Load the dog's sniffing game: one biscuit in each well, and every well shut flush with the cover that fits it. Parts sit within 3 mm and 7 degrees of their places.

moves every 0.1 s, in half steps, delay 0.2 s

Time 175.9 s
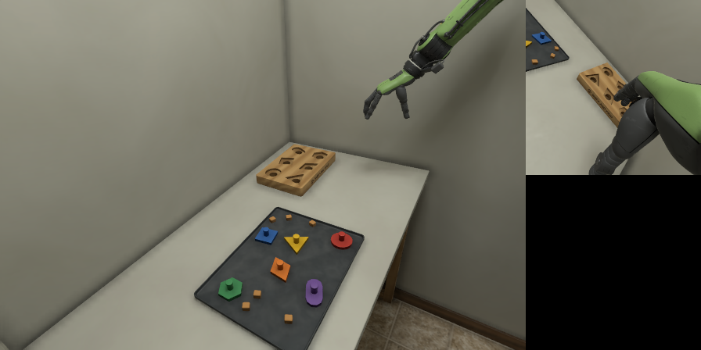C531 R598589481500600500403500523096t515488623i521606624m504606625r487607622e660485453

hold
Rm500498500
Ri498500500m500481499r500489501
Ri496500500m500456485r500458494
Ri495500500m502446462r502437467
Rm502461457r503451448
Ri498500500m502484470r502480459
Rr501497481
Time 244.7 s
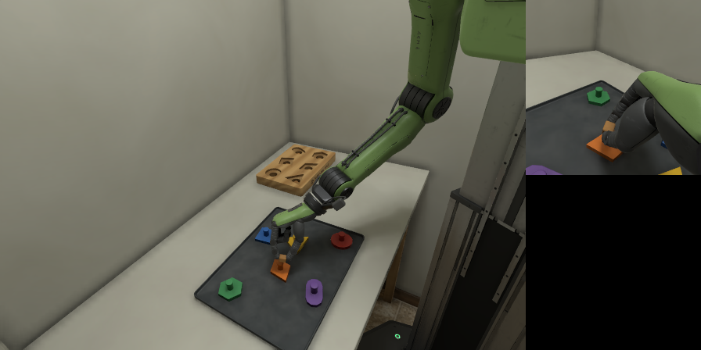C531 R506637389477587457403481513006t515532624i516560626m507545562r490543556e596558424

R494500632502504496500
R493502631500508493500
R493502631500510493500
R494504632500514490500
R494502632499520488500
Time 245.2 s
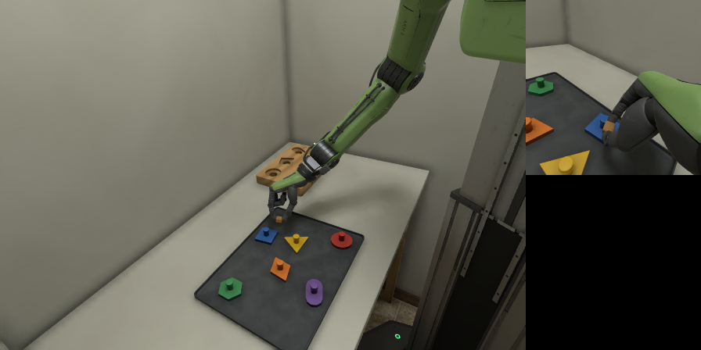C531 R505636425479588458403485517006t515532624i516560626m507545562r490543556e589547448

R494502632499526488500
R494504632499530488500
R496504631500536490500
R496504631500542490500
R496506626500546493500
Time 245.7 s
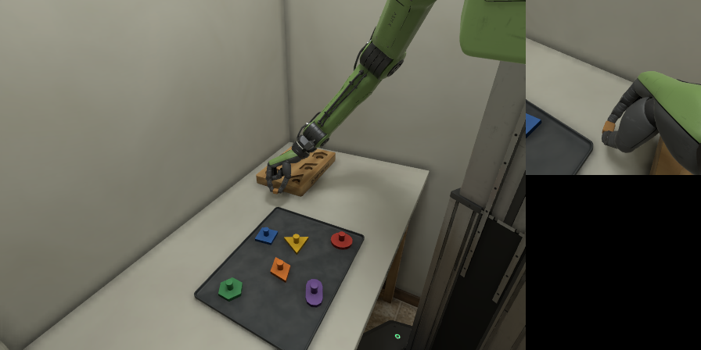C531 R504637462479590461408495539006t515532624i516560626m507545562r490543556e580539458

R497508616501548494500
R498510597504546495500
R498510576504540495500
R499510550503532498500
R498510528503522498500
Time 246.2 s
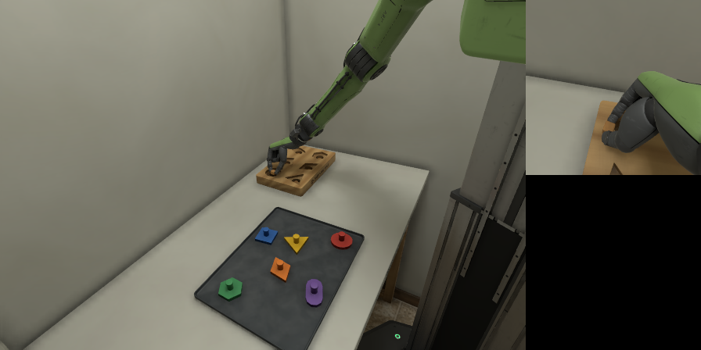C531 R504638493470591472432500573006t515532624i516560626m507545562r490543556e571540457

R498508514503512498500
hold
hold
hold
R498508501500506500500t503511497i501490497
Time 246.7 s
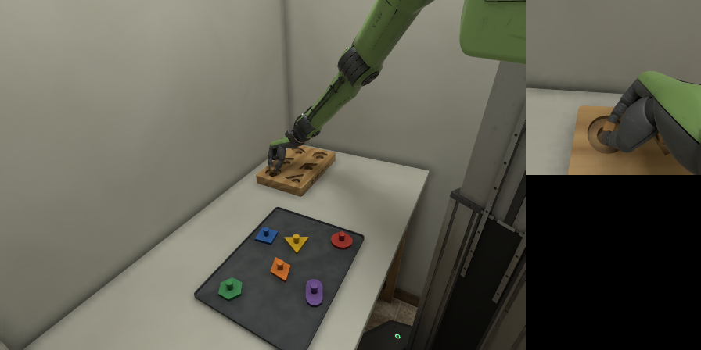C531 R504640499468592478443499582006t515532624i516560626m507545562r490543556e565542454

R498516501500512500500
R499516498499512498500
R499512498500510497500
R500508500500508497500
Rt501508498i501492498
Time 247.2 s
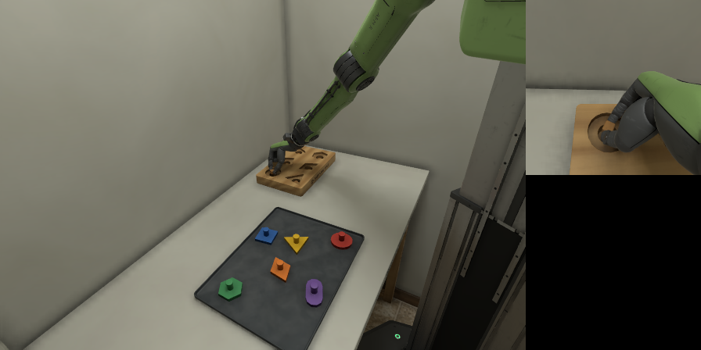C531 R503643499467592481450500587006t517532624i516560626m507545562r490543556e561544450

R500500500t500503499i500497499
Rt500499500i500501500
Rt500498500i500502500
Rt500497500i500503500
hold
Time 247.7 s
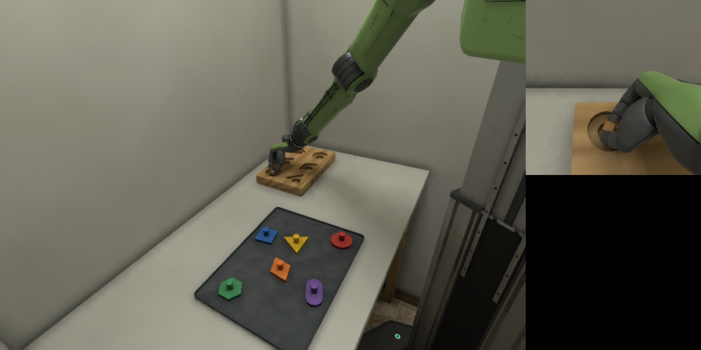C531 R503643500467593482451500587008t517530624i516562626m507545562r490543556e561545450

Ri500503500m500500502r500499502
Rt499500500i499502500r500499505
Rm500498507r500498506
Rm500499507r500498506
Rm500500503r500499505
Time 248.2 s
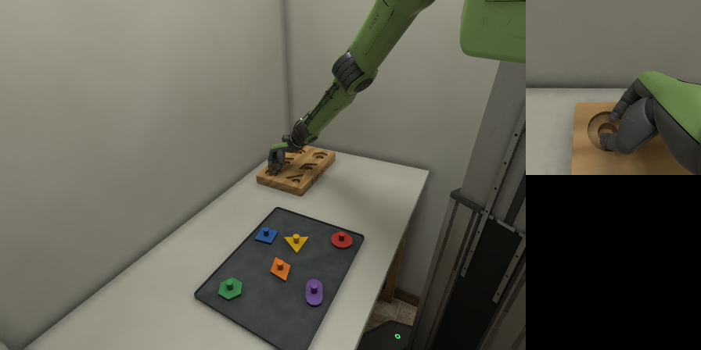C531 R503643500467593482451500587012t516528624i515565626m507545564r490541559e561545450

Rm500500502
Rt499500500m499500502r500500502
R500498500r500500501
R500490500498494504500m500500502
R502482499497486507500m500500502
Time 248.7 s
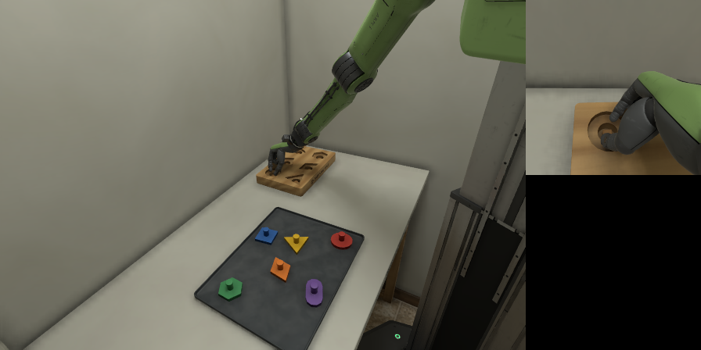C531 R503643500467593482451500587011t515528624i515566626m506543571r490540565e561545450

R501478487497476507500m500500502
R499478468498466504500t500498500i500502499m500500502
R499482444501456502500
R500486421504450499500
R501492401507448500500
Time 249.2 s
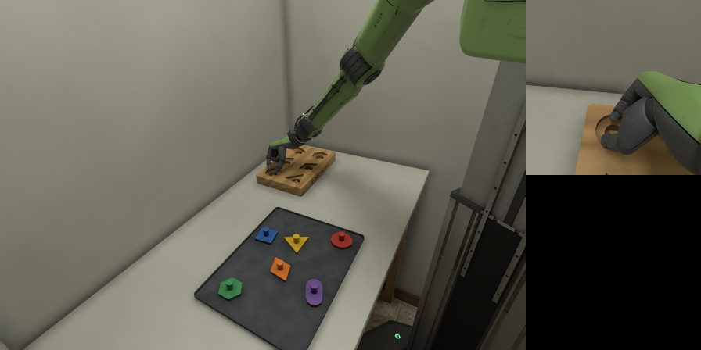C531 R503639495468591474434499575012t515527624i515566625m506543574r490540566e566542455

R500494387510450500500
R499496375511452502500
R502496368512454503500
R503496363512460503500
R504496362512466503500
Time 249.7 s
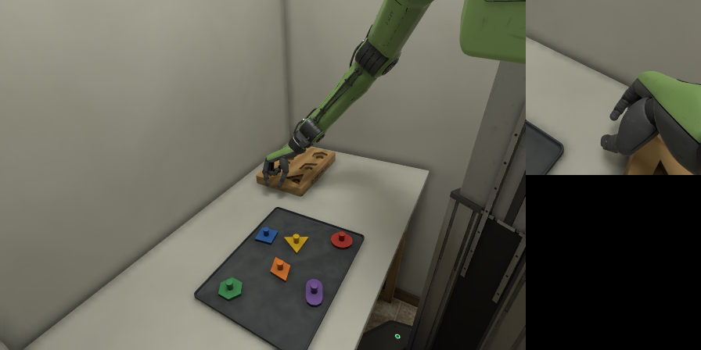C531 R503637461483594471406493532014t515526624i515567625m506543574r490540566e580538459

R504496362511472505500
R505498363511478505500
R504498364510482503500
R504498364507486500500
R504500364508490497500
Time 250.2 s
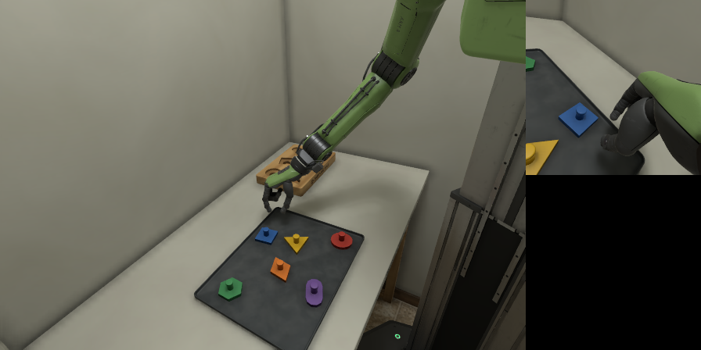C531 R504637428486596477401487509014t515526624i515567625m506543574r490540566e587544452

R503504370505492494500
R502506383506494491500
R503508402505494489500
R505512428503494490500
R502512452501496492500
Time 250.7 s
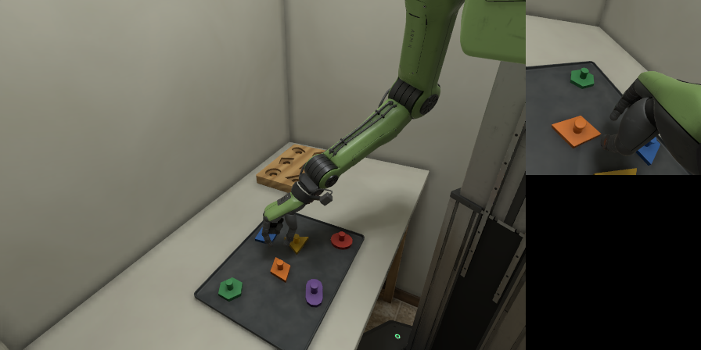C531 R504638394492598483400492500014t515526624i515567625m506543574r490540566e591557430

R503508476
R501504492
hold
R500500500500500500500
hold
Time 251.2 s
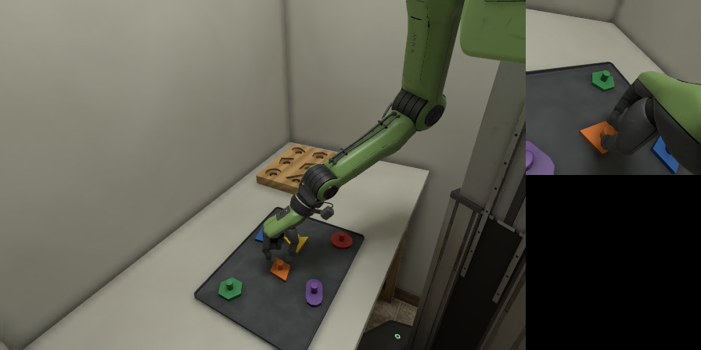C531 R504640385498599484400497497014t515526624i515567625m506543574r490540566e591561420

R497510502
R493520505500502497500
R495522503
R498518501
R500512500
R500508500502500499500
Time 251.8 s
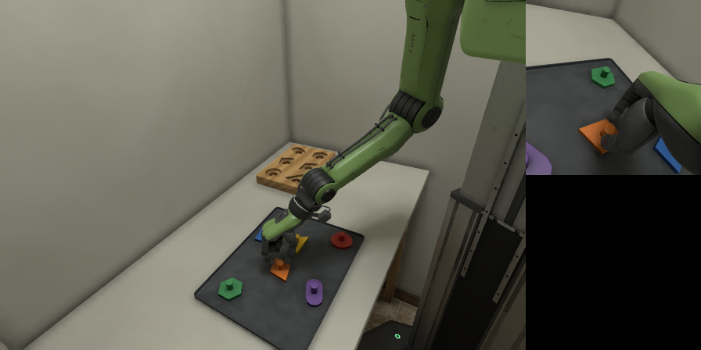C531 R503644386499599484400498498014t515526624i515567625m506543574r490540566e588561419

hold
hold
Rt500504500i500498500
Rt500505500i500497500
Ri500497500
Rt500504500i500497500
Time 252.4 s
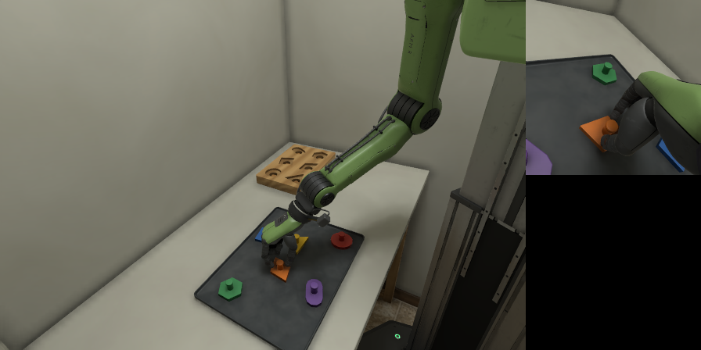C531 R503646386499599485400499498013t515527624i515567625m506543574r490540566e587562418

Rt500504500i500497500
Rt500504500i500497500
Rt500504500i500496500
Rt500501500i500499500
Rt501505498i501495498m500500499r500500499
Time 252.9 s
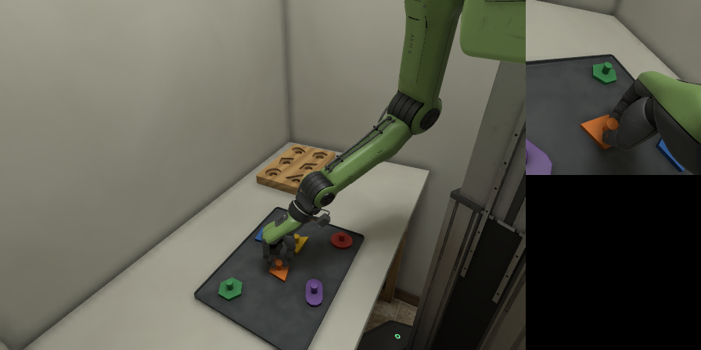C531 R503646386499599485400499498004t515534625i515563625m506543574r490540566e587562418

Rt501509497i501491497m500500497r500500497
Rt501510497i501490497
Rt501510497m500500497r500500497
Rm500500497r500500497
Rm500500497
Rm500500497r500500497
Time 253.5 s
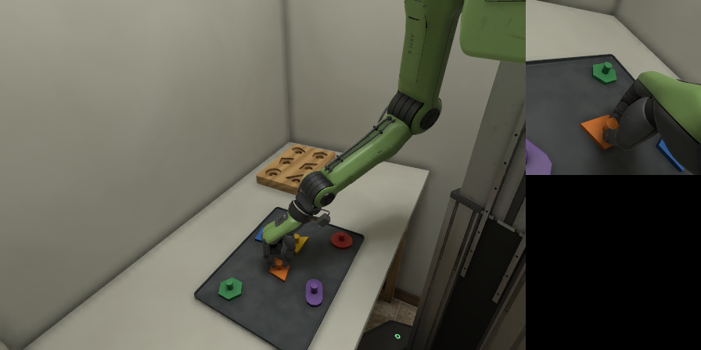C531 R503646386499599485400499498003t515535624i515561625m506543571r490540563e587562418

R500498500
R501482502498500504500m500500497r500501497
R503466508496500508500
R512460533495504506500m500500497
R521460564495510503500r500501499
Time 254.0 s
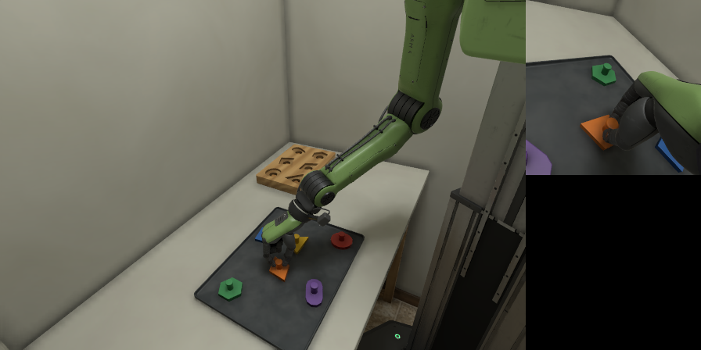C531 R503644386498599484400498498002t515535624i515561625m507544567r490540558e588561419

R528466593496516498500
R530476614497520492500i502490497m500501499r500501499
R533484624499524488500
R534490626501526484500
R534494626503530483500
